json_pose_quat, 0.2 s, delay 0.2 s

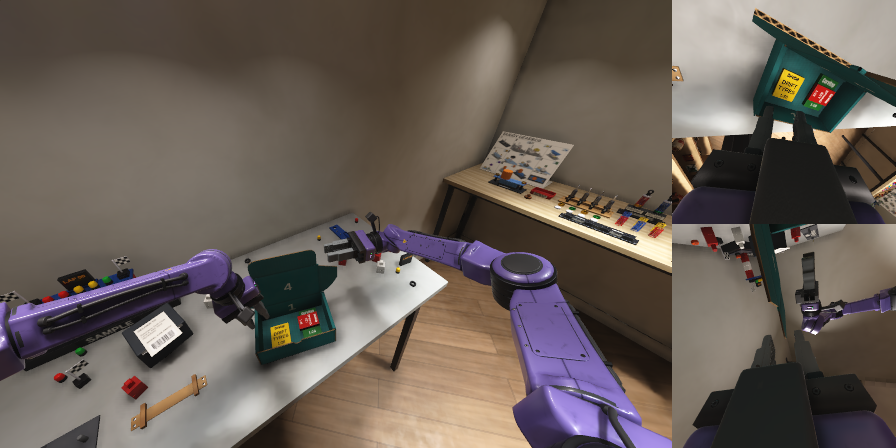R 596 -152 236, 0 100 0, -100 0 2, 30. L 511 70 143, 3 -26 -97, 27 -93 26, 30. Base. Camera 134 -25 683, 77 -24 -58, -30 -95 0
{"right": {"position": [0.596, -0.152, 0.236], "rotation": [0.492, -0.497, 0.506, 0.505], "gripper": 0.030}, "left": {"position": [0.511, 0.070, 0.143], "rotation": [0.132, 0.982, 0.135, -0.005], "gripper": 0.030}, "base": [0.000, 0.000, 0.000]}

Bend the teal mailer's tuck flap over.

{"right": {"position": [0.596, -0.153, 0.235]}, "left": {"position": [0.516, 0.141, 0.177], "rotation": [0.276, 0.903, 0.282, -0.170]}}
